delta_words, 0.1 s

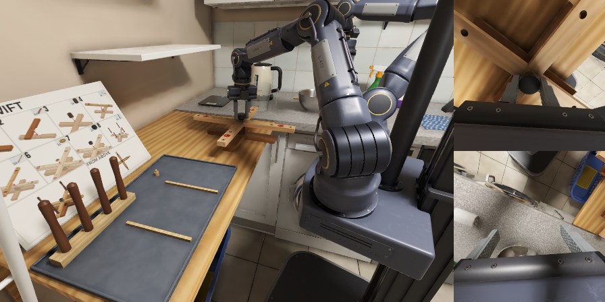R 455 145 1000, 0 100 0, -99 0 -15, 110. L 59 304 898, 0 100 0, 98 0 19, 35. Base. Camera 401, 0 46 89, 100 1 0

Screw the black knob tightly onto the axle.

R right 0 tipaway 0 L right 0 cw 25 close 35 B500500500
